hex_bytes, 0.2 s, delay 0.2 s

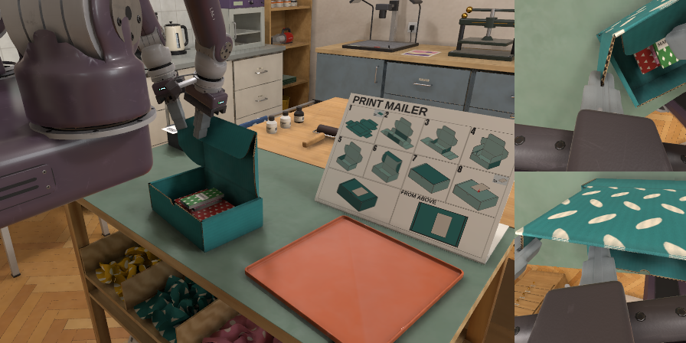R -146 321 954, -23 95 21, 72 31 -62, 0. L -205 321 1026, 24 97 1, -1 1 -100, 2. Base. Camera 524, -1 41 91, 100 2 0

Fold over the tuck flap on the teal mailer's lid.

7A78EC7497327F77FFFFF800800800800800800FFF800800800
